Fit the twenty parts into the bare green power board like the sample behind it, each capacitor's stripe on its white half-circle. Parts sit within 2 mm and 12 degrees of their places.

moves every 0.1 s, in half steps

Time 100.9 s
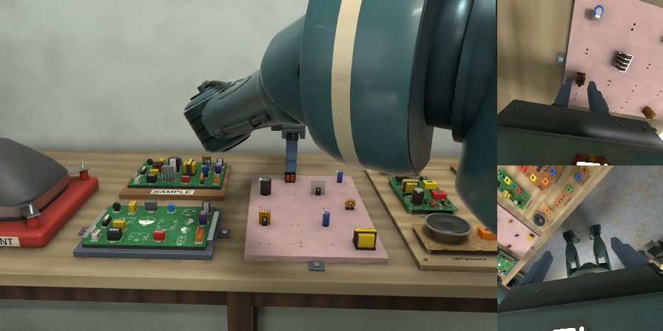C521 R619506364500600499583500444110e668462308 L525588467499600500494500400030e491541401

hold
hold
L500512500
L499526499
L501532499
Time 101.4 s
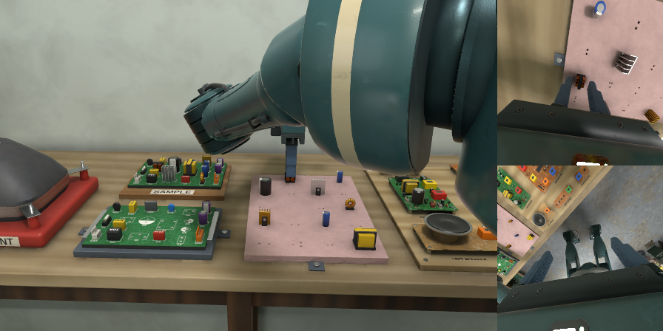C521 R619506364500600499583500444110e668462308 L524592467499600500494500400030e491542400

L501526501
L500518500
L499508499500498500483
L500502500
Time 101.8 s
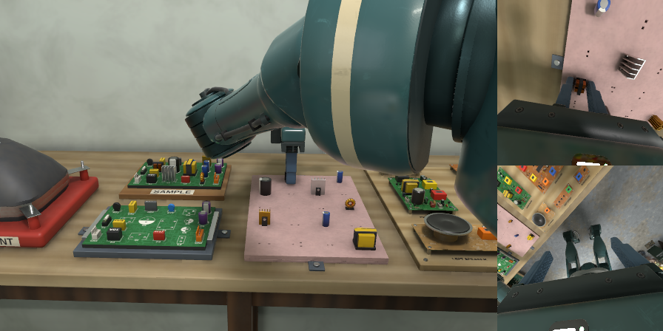C521 R619506364500600499583500444110e668462308 L524595467499600500495500400022e491543400

L500500500500500500500
hold
hold
hold
L500488500
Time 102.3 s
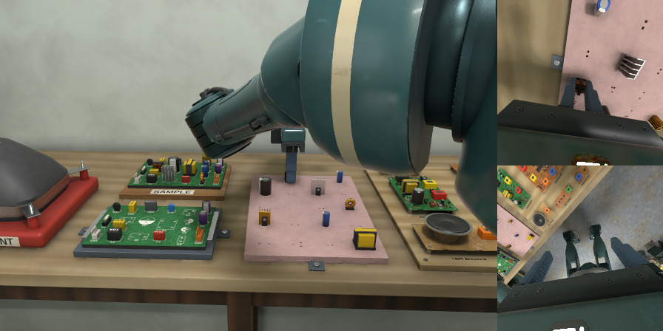C521 R619506364500600499583500444110e668462308 L524595467499600500494500400017e491543400

L496472499
L477450487
L452436470
L420446452
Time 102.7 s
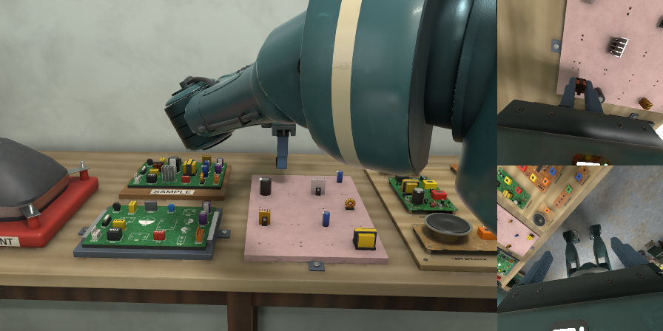C521 R619506364500600499583500444110e668462308 L517584463499600500494500400017e485539398

L401466440
L401484440e398396440
L412494445e418354448
L416498446e452324457
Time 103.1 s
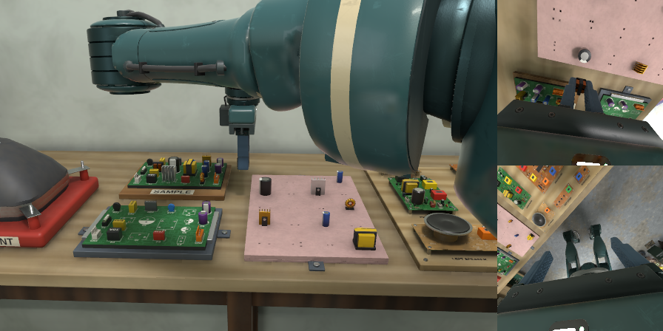C521 R619506364500600499583500444110e668462308 L497581450499600500494500400017e464518386

L411500444e482326460
L399498442
L389496438
L385498434
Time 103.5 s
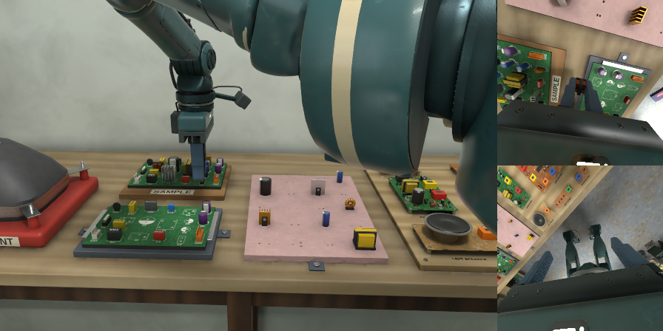C521 R619506364500600499583500444110e668462308 L474581437500600500494500400017e461487376

L385504431
L387510431
L399524439
L417538449
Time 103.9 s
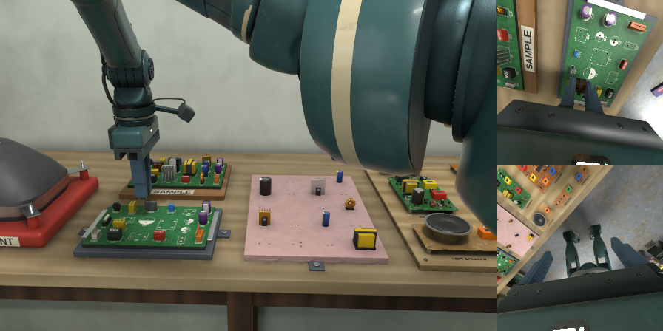C521 R619506364500600499583500444110e668462308 L452584423500600500494500400017e459481366

L446544467
L474538484
L491522495
hold
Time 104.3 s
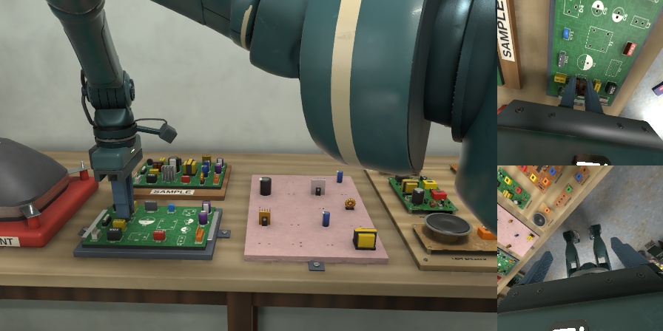C521 R619506364500600499583500444110e668462308 L446591420500600499494499400017e457484366

hold
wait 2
L500502500
L500506500
L500508500
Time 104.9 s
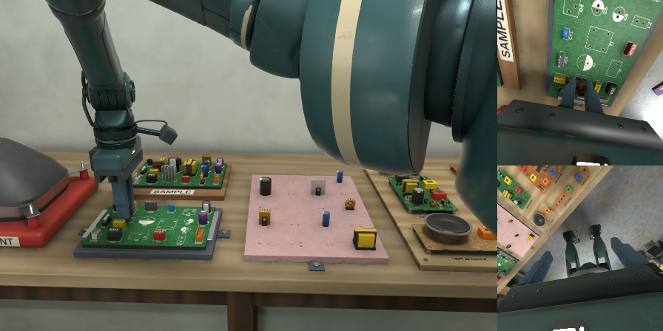C521 R619506364500600499583500444110e668462308 L446591420500600499494499400017e457485366

L500506500
L500506500
L501508501
L500508500
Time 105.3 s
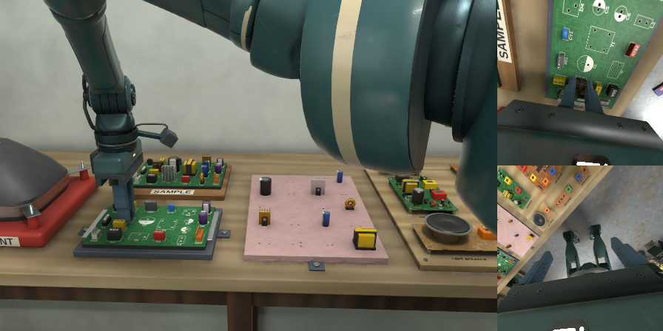C521 R619506364500600499583500444110e668462308 L446593420500600499494499400017e457486367

L500506500
hold
L500502500
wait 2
L500502500500500500510
L500502500500500500508
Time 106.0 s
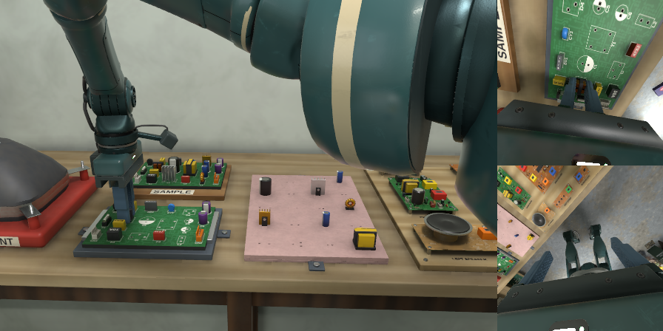C521 R619506364500600499583500444110e668462308 L446593420499600499494499400017e457486367

hold
hold
hold
hold
L500486500
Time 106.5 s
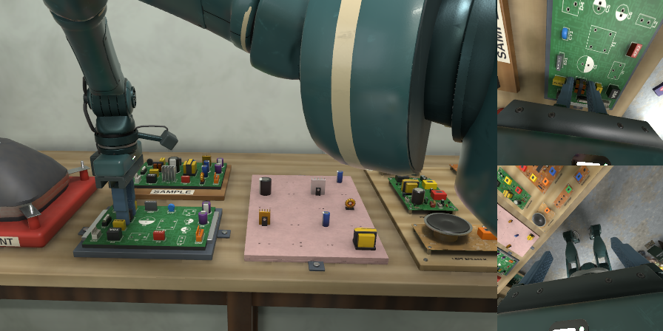C521 R619506364500600499583500444110e668462308 L446594420499600499494499400025e457486367

L500468500
L503436500
L513416501500500500495
L553438507
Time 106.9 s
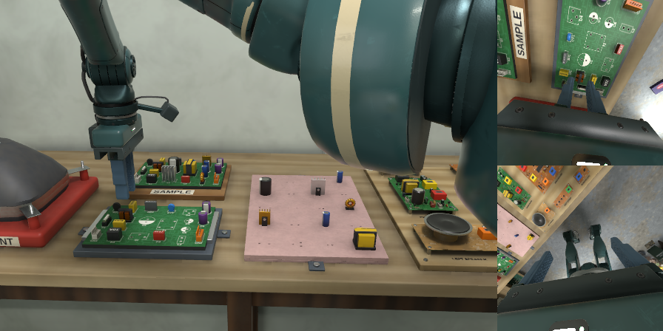C521 R619506364500600499583500444110e668462308 L449579420499600500494500400020e458479362

L598474513e520470510
L621494515e523478526
L624500515e520488532
L624500515
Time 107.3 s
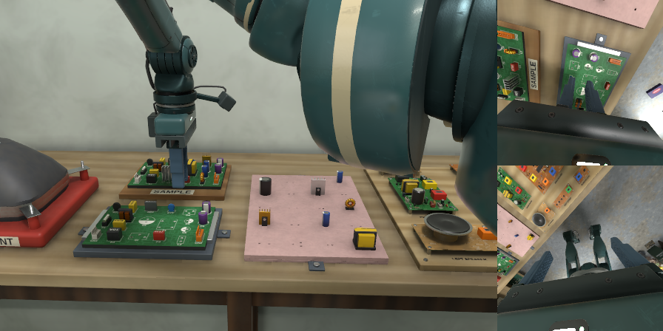C521 R619505364500600499583500444110e668462308 L474578424499600499494499400020e462474366

L625502516
L624502515
L624500515
L623500516e513540552
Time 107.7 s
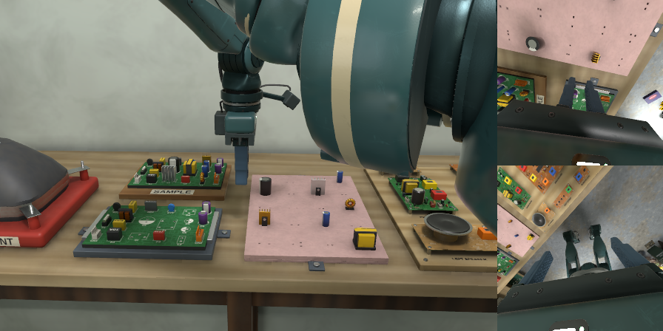C521 R619506364500600499583500444110e668462308 L498578426499600499494499400020e465478376

L620500516
L601500513e504570547
L580498510
L567498509
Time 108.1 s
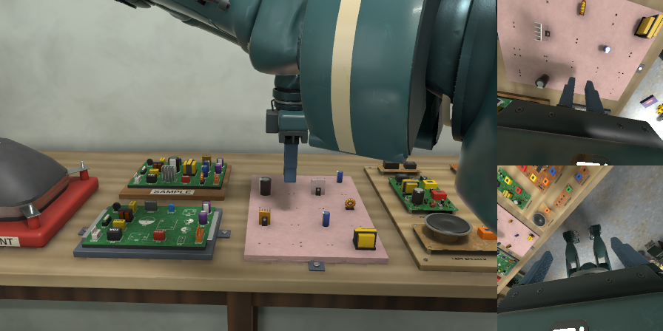C521 R619506364500600499583500444110e668462308 L521578429499600499495499400020e467491386

L573500512e553476545
L591504515e591442560
L608510514e607452564
L601528510e608470557
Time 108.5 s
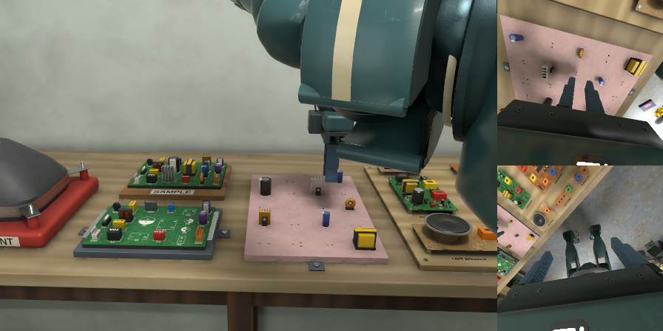C521 R619506364500600499583500444110e668462308 L541580432499600500495499400020e484484398

L580542510e594488545
L550542507
L523532504
L507516501
